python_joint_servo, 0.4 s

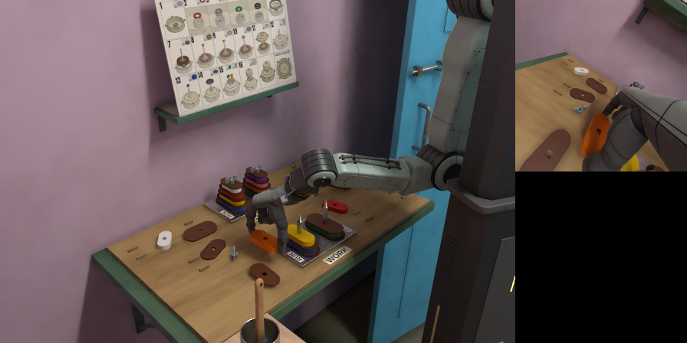R joints -94 -1 107 -32 -86 66, 148 463 71, -4 9 -99, 90 45 0, 60, tips 19 2 149, 20 108 150, 8 54 76, -13 51 67. Torso joints 778. Base. Camera -804 755 777, 85 -25 -46, -29 -96 -2
arm.servo_j([-1.637, -0.014, 1.876, -0.557, -1.503, 1.146])
arm.gripper.move(0.060)
arm.move_thumb(0.019, 0.002, 0.149)
arm.move_index(0.020, 0.108, 0.150)
arm.move_middle(0.008, 0.054, 0.076)
arm.move_ring(-0.013, 0.051, 0.067)
torso.move(0.778)
base.move(0.000, 0.000, 0.000)

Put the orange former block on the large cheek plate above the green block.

arm.servo_j([-1.635, -0.018, 1.979, -0.556, -1.585, 1.092])
arm.gripper.move(0.045)
arm.move_thumb(0.020, 0.028, 0.148)
arm.move_index(0.021, 0.085, 0.150)
arm.move_middle(0.008, 0.053, 0.076)
